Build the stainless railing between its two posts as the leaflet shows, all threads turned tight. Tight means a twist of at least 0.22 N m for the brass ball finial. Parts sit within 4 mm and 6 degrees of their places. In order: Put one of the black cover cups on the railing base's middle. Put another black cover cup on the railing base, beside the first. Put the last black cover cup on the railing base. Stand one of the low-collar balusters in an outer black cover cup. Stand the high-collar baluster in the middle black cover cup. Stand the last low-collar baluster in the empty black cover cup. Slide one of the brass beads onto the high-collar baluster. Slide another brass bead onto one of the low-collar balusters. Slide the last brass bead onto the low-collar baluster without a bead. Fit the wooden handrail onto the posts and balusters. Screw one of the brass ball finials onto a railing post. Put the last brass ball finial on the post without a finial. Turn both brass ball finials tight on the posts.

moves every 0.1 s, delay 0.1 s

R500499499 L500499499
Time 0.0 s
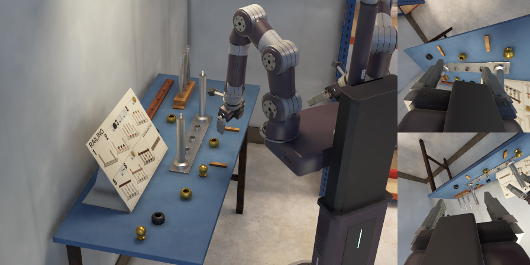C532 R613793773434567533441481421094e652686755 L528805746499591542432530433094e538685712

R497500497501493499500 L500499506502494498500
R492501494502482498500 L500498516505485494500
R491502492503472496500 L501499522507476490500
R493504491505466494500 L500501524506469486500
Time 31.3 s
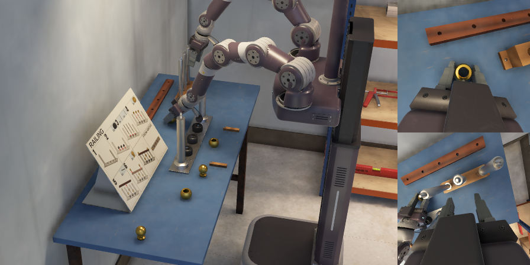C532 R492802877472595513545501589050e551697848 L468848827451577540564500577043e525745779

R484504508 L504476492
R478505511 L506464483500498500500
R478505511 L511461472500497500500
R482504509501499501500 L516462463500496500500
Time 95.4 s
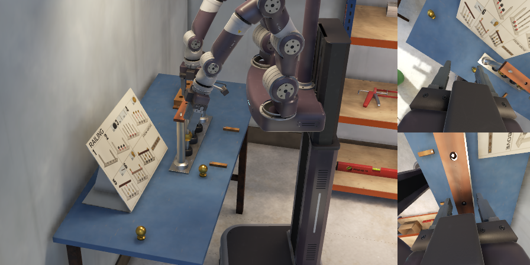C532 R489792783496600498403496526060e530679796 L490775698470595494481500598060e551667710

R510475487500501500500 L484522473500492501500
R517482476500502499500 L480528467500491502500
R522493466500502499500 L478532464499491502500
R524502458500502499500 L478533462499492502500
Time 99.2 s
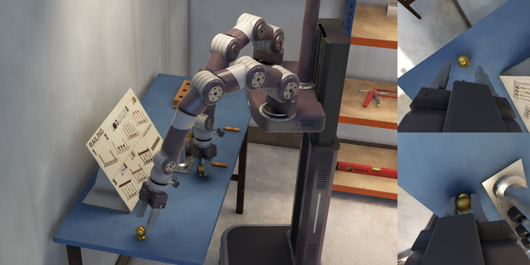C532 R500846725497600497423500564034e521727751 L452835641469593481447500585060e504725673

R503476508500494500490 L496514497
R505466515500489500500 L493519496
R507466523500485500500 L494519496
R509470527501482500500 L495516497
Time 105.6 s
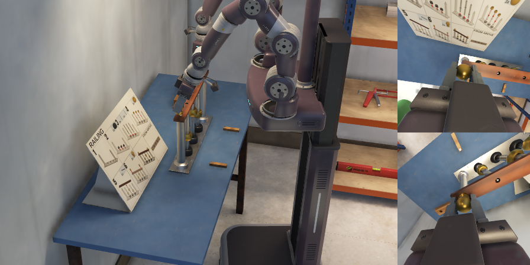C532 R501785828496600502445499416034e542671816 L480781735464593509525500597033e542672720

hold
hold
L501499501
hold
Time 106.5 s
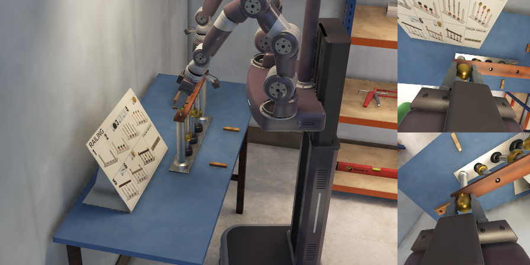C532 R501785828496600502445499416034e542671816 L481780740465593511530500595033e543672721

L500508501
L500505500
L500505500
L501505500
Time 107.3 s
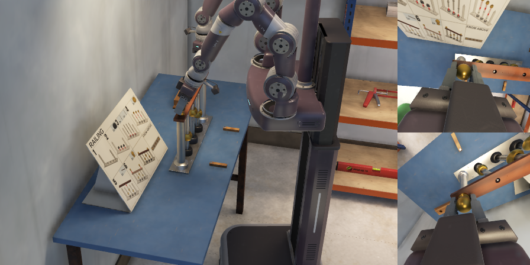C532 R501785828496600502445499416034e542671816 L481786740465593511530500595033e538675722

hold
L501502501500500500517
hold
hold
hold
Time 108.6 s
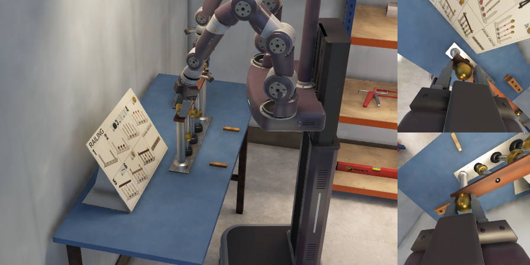C532 R501785828496600502445499416034e542671816 L481786740475597507461483591050e535675723

L501500500508458492500
L501500501508458493500
L501499501507458493500
L501499500506458493500
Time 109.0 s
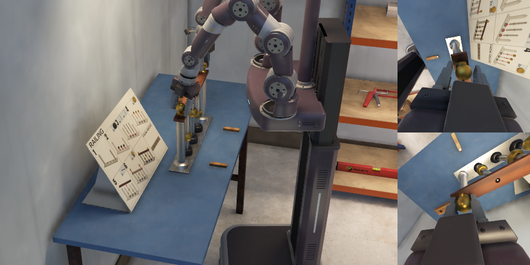C532 R501785828496600502445499416034e542671816 L481787739482598505414482548050e533676724

L501499500505458493500
L501500500504457493500
L501499501503457494500
L502499500502457494500
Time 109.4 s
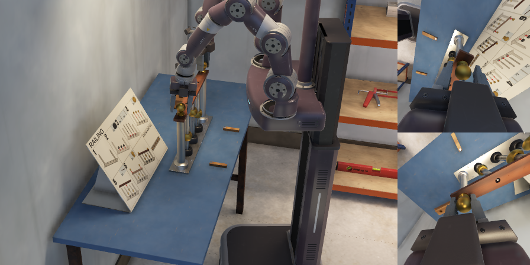C532 R501785828496600502445499416034e542671816 L482787739491600503401491487050e531677725

L502499500502458494500
L501500500501460494500
L501499501500463495500
L501499501499468496500
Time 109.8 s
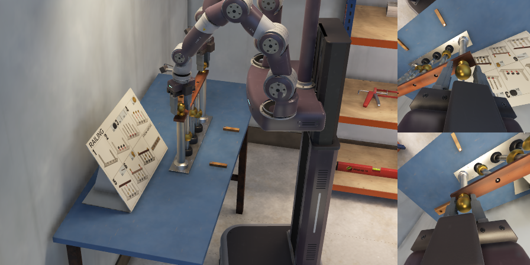C532 R501785828496600502445499416034e542671816 L482786739498600501426499433050e528678725

L501499500499477498500
hold
L501500500500498500500
hold
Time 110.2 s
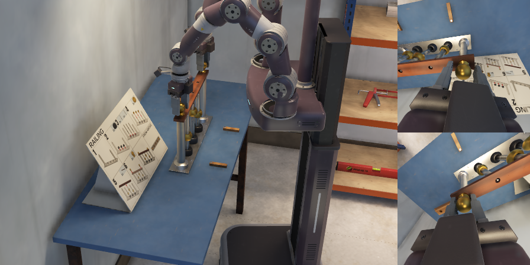C532 R501785828496600502445499416034e542671816 L482786739501600499446500416050e527679726

hold
L501499501
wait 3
R501502501500510500500 L500499500500509500460
R501502501500522500500 L500499501500521500460
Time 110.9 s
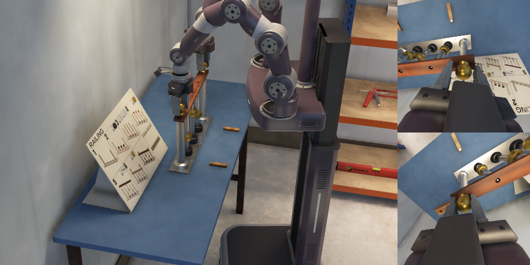C532 R501785828496600502444499417034e542671816 L482786739501600499445500417050e527679726

R501502501500536500500 L501499501500536500460
R501502501500548500500 L501500501500548500490
R502502501499554500500 L501500501500554500490
R502502501499555500500 L501500501500555500490
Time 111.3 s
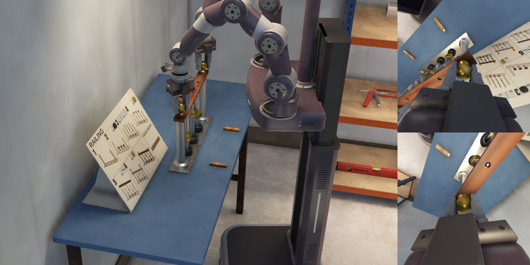C532 R501785828496600502408497461034e542671816 L482786739501600500408501460033e527679726

R502502501500555500500 L501500501500555500500
R502502501500555499500 L501500501500554500500
R502502501500555499500 L501500501500555500500
R502501501499555500500 L501500501500555500500
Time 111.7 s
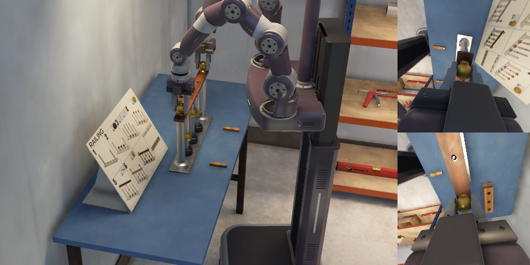C532 R501785828496600502408496539034e542671816 L482786739501600500408501538033e527679726

R502501501499555500500 L501500501500554500500
R502501500500555499500 L502500501500554500500
R502501500500555499500 L502500501500555500500
R502501500499555500500 L502500501500555500500
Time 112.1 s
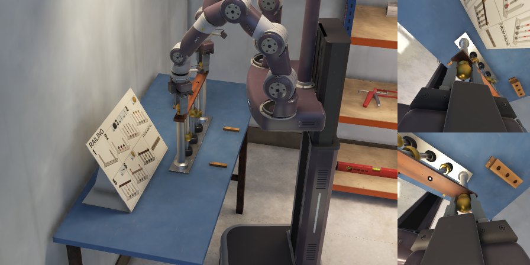C532 R501785828496600502463497593034e542671816 L482786739501600499463501593033e527679726

R502501500499555500500 L502500501500555500500
R502501500499555500500 L502500501500555500500
R502501500499555500500 L502500501500555500500
R502501500499556500500 L502500501500555500500
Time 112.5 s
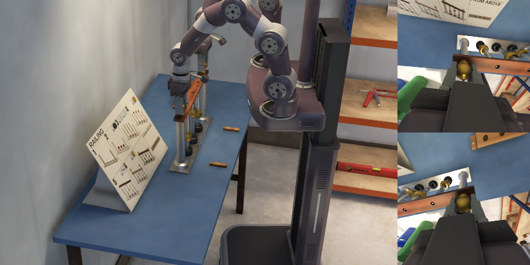C532 R501785828496600502541500591034e542671816 L482786739501600499542500591033e528678726

R502501500499555500500 L502500501500554500500
R502501500499555500500 L502500501500554500500
R502500500499555500500 L502500500500555500500
R502500500499555500500 L501500500500555500500
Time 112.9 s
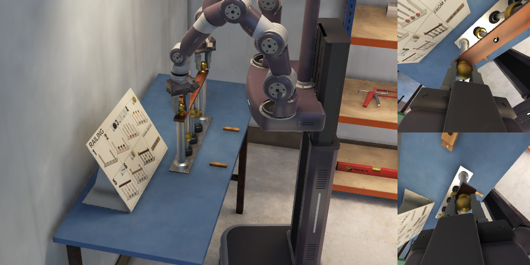C532 R501785828497600502594502534034e542671816 L482786739501600499594500533033e528679726

R501500500499555500500 L501500500500554500500
R501500500500555500500 L501500500500554500500
R501500500500555500500 L501500500500555500500
R501500500500554500500 L501500500500555500500
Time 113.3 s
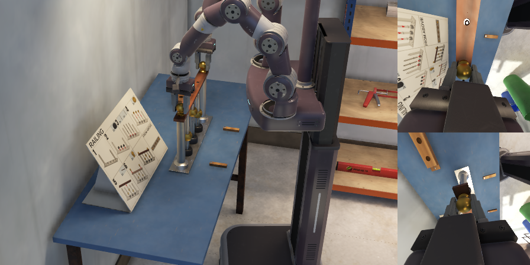C532 R501785828497600501589503455033e541672816 L482786739501600499589499455033e527679726

R501500500500554500500 L501500500500555500500
R501500500500555500500 L501500500500555500500
R501500500500555500500 L501500501500555500500
R501500501500551500500 L501500501500551500500
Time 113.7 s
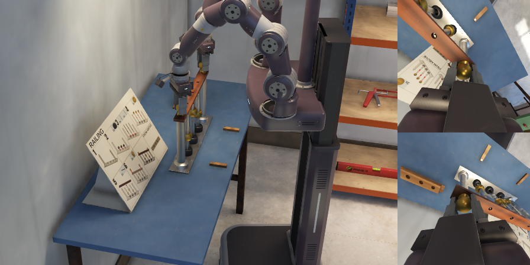C532 R501785828496600501530502405033e542671816 L482786739501600499529499404033e527679726

R501500501500532500500 L501500500500532500500
R501500501500512500500 L501500500500512500500
hold
hold
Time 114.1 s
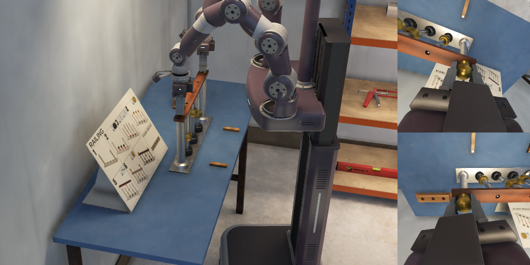C532 R501785828496600501491501400033e542672816 L482786739501600500491500400033e527679726

R501500501500490500513 L501500500500490500513
R501500501500478500500 L501500500500479500500
R501500500500463500500 L501499500500464500500
R501499499500451500500 L502499499500452500500
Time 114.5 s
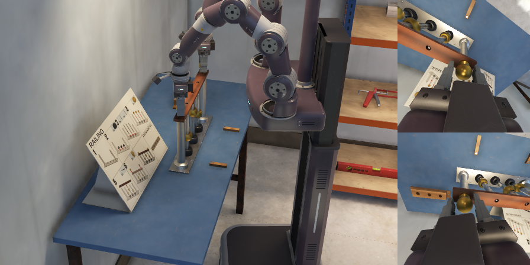C532 R501785829496600501513502401046e541672816 L482787739501600499512499401046e527679726

R501499499500446500500 L502499499500446500500
R501499499500445500500 L502499499500445500500
R502499499500445500500 L502499499500445500500
R501499500500445501500 L502499499500445500500
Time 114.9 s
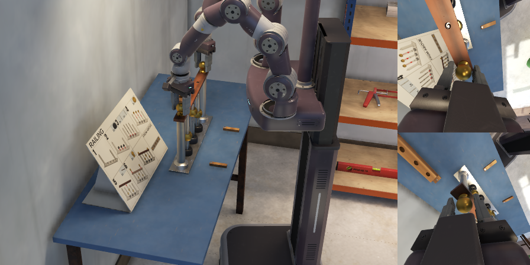C532 R501785828497600501579503439046e541672816 L482787739501600500579499438046e527679726

R501499500500445501500 L502499500500445500500
R501499499500445500500 L502500500500445500500
R502500499500445500500 L502500500500445500500
R501500499500445500500 L502499500500445500500
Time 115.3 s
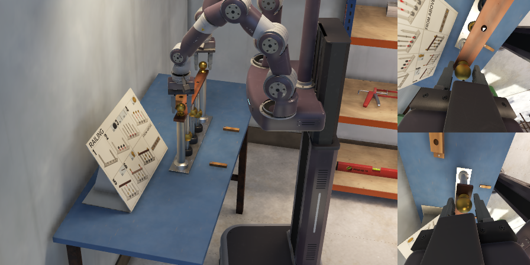C532 R501785828497600501599503516046e542672816 L483787739501600500599499514046e528679725

R501499500500445500500 L501499501500445500500
R501499500500445500500 L501499501500445500500
R502499500500445500500 L501500500500445500500
R502499499500445500500 L501499500500445500500
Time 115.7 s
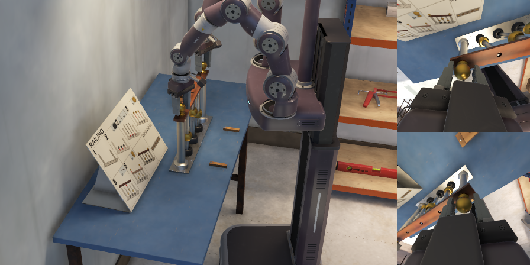C532 R501785828497600501556501583046e541672816 L483787739501600499558500582046e528679726

R501499499500445501500 L501499500500445500500
R501499500500445501500 L501499501500445500500
R502499500501445500500 L501500500500445500500
R501499500501445500500 L501499500500445500500
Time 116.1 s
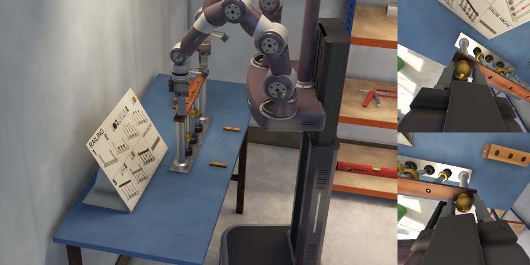C532 R501785828497600501479498598046e542672816 L483787740501600499481501598046e528679726

R501499500500445500500 L500499500501445501500
R501499500500446500500 L500499500500445501500
R501499499500445501500 L500499500500445500500
R501500499500445501500 L500499500500445500500
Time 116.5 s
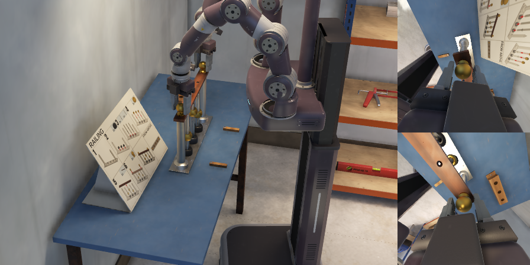C532 R501785829497600501415497553046e542672816 L482787740501600499415501553046e527679726

R501500500500445500500 L501499499500445500500
R501499500500445500500 L501500499500445500500
R501499500500445500500 L501500499500445501500
R502499500500445501500 L501499498500445501500
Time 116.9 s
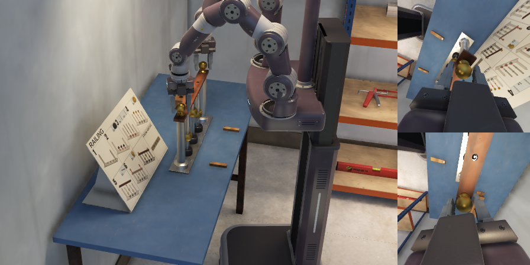C532 R501785829497600501403497475046e541672816 L482787740501600499403501475046e527679726

R502499499500445501500 L501499498500445500500
R501499499500449501500 L501499499500449500500
R500499500501467500500 L501499499500467500500
R501499500
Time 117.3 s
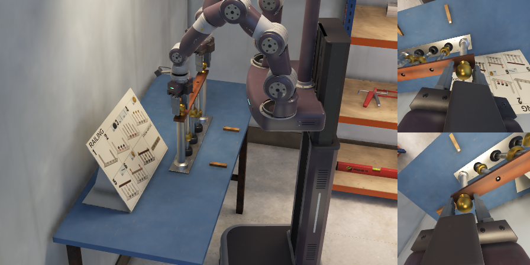C532 R501785829497600501447499415046e542672816 L482787739501600499446500416046e527679726

R501499499500498500500 L501499500500498501500
hold
hold
hold
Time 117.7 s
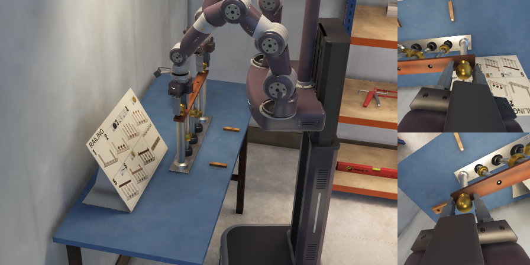C532 R501785829497600501451500413046e542672816 L482787740500600499450500413046e527679726

hold
L501500499
R502499499 L501500498
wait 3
R501499499500510500460 L501499500500510500460
